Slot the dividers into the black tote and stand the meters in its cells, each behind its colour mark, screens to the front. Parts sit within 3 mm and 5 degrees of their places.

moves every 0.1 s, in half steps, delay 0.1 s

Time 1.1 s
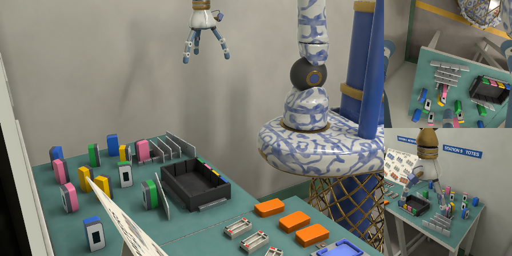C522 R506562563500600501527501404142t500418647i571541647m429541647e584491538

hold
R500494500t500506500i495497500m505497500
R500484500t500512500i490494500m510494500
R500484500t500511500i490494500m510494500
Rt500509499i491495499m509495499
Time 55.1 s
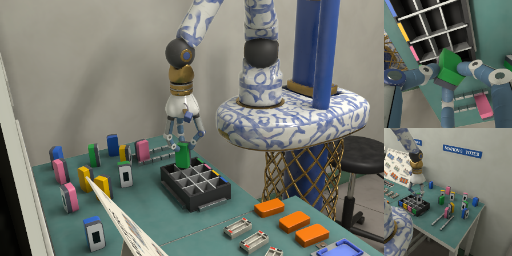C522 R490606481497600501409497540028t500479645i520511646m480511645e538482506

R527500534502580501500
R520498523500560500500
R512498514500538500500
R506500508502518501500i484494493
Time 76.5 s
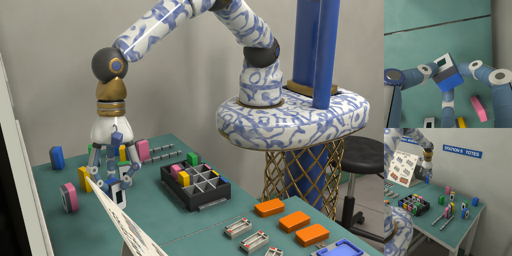C522 R455600426496598478401499513029t500477646i519511645m480512646e513506488

R595500563503420497500
R593498564503420499500
R593500564503422499500
R590500561503426499500
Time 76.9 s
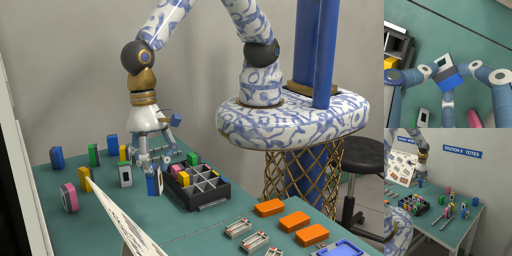C522 R475600439508598481410499457029t500477646i519511645m480512646e517493500

R581500556503430499500e524472529
R562500541503446499500
R540500526503466499500
R518500514503484499500
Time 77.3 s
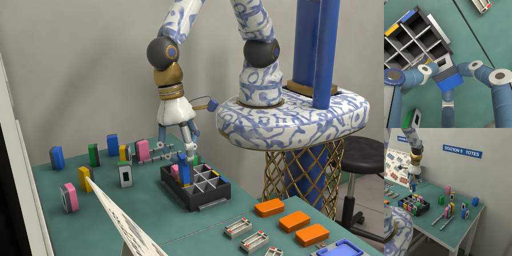C522 R492600451515598488441499419029t500477646i519511645m480512646e522486507

Rt500508497i494497498m510491495
hold
R500500500501500498500
hold
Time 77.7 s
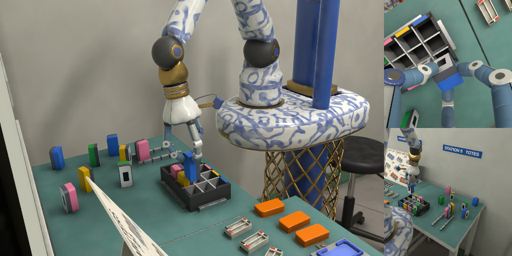C522 R494600453516598490447500415030t500477646i519511645m480512646e523486508

R500502500
R501516498501498504500
R501532498502496507500i493496497m510491494
R502536501
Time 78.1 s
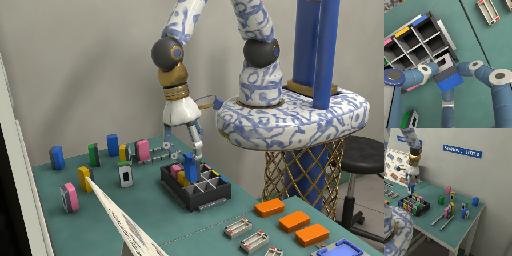C522 R494602452515598490447500415030t500477646i520511646m480512646e522486507

R502530501t500510496i492495496m512490493
R500528500i491494496m513489493
R500530500t500511495
R500538500
